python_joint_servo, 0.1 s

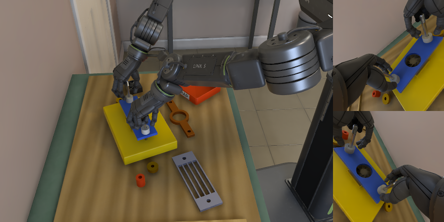R joints 84 29 -118 76 61 -28 49, 629 -126 105, 0 0 -100, 93 38 0, 31, tips 12 18 104, 20 60 106, 5 61 105, -8 34 56, -18 33 50. L joints 82 15 -114 76 46 -49 82, 609 23 106, 0 0 -100, -99 10 0, 29, tips 12 -19 105, 20 -60 106, 5 -61 105, -8 -34 55, -18 -33 50. Torso joints 834. Base. Camera 699 706 757, -16 -73 -66, -97 24 -3
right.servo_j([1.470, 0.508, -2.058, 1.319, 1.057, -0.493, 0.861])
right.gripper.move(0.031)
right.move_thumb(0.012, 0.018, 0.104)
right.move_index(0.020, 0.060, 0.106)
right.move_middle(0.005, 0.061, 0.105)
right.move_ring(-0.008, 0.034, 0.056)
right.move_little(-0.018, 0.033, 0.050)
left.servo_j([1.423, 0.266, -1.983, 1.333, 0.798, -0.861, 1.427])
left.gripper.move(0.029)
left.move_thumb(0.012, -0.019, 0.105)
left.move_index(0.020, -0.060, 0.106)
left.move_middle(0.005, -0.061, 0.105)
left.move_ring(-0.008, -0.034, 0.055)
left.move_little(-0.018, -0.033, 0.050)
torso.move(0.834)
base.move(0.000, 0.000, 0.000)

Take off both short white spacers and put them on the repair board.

right.servo_j([1.435, 0.495, -2.054, 1.287, 1.029, -0.474, 0.873])
right.gripper.move(0.023)
right.move_thumb(0.012, 0.022, 0.104)
right.move_index(0.020, 0.054, 0.106)
right.move_middle(0.005, 0.056, 0.105)
left.servo_j([1.403, 0.248, -2.008, 1.299, 0.780, -0.832, 1.449])
left.gripper.move(0.020)
left.move_thumb(0.012, -0.025, 0.105)
left.move_index(0.020, -0.054, 0.106)
left.move_middle(0.005, -0.056, 0.105)
left.move_ring(-0.008, -0.034, 0.056)
